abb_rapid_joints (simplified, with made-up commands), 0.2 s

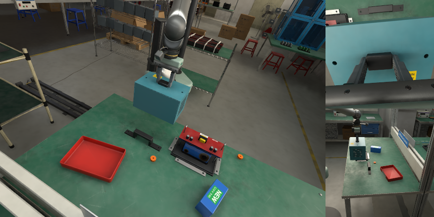R joints 6 4 -23 109 2 67 18, 401 -195 309, 0 0 -100, -74 -67 0, 48. Torso joints 511. Base. Camera 949 -491 662, -67 39 -63, 37 91 17
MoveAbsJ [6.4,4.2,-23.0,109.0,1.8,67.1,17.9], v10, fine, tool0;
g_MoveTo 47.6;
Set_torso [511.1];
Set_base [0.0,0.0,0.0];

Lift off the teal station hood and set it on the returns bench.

MoveAbsJ [9.1,3.3,-25.0,115.2,1.5,61.9,13.3], v300, fine, tool0;
g_MoveTo 37.4;
